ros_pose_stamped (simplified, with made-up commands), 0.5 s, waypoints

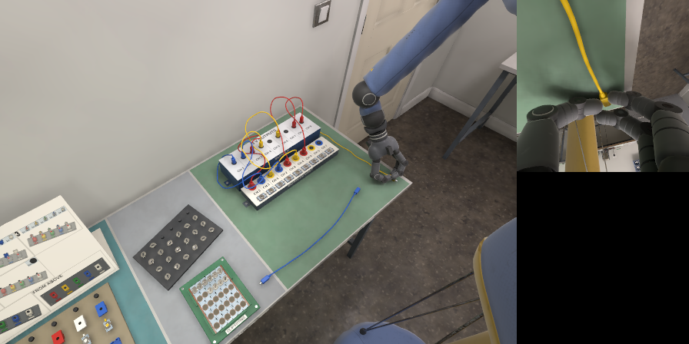R 157 -626 12, -47 34 -82, -79 -58 22, 0, tips 0 -12 158, 15 16 161, -15 1 155. Base. Camera 494 119 921, 15 -60 -79, -98 -20 -4
pose: {position: {x: 0.1572, y: -0.6257, z: 0.0117}, orientation: {x: -0.835, y: 0.459, z: 0.301, w: 0.037}}
gripper: {position: 0.0000}
thumb: {thumb_x: 0.0000, thumb_y: -0.0120, thumb_z: 0.1584}
index: {index_x: 0.0152, index_y: 0.0163, index_z: 0.1608}
middle: {middle_x: -0.0152, middle_y: 0.0006, middle_z: 0.1548}
base: {forward: 0.0000, left: 0.0000, turn_left: 0.000}

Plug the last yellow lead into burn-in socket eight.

pose: {position: {x: 0.1572, y: -0.6257, z: 0.0717}, orientation: {x: -0.834, y: 0.459, z: 0.302, w: 0.037}}
thumb: {thumb_x: 0.0000, thumb_y: 0.0033, thumb_z: 0.1494}
index: {index_x: 0.0152, index_y: -0.0025, index_z: 0.1521}
middle: {middle_x: -0.0152, middle_y: -0.0028, middle_z: 0.1541}
